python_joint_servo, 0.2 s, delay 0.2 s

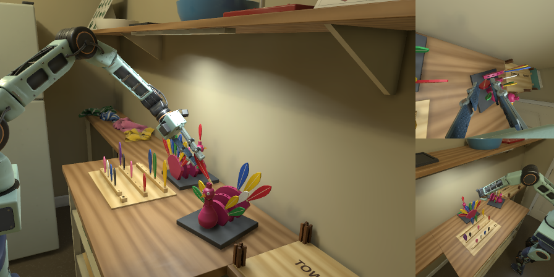R joints -31 51 -6 78 -50 58 36, 666 106 1036, 39 -60 -70, 21 -68 70, 30. Torso joints 449. Base. Camera 138 -910 1436, 47 84 -27, 87 -48 3
arm.servo_j([-0.548, 0.887, -0.109, 1.368, -0.879, 1.012, 0.633])
arm.gripper.move(0.030)
torso.move(0.449)
base.move(0.000, 0.000, 0.000)

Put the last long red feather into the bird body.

arm.servo_j([-0.529, 0.892, -0.120, 1.369, -0.892, 0.983, 0.625])
arm.gripper.move(0.000)
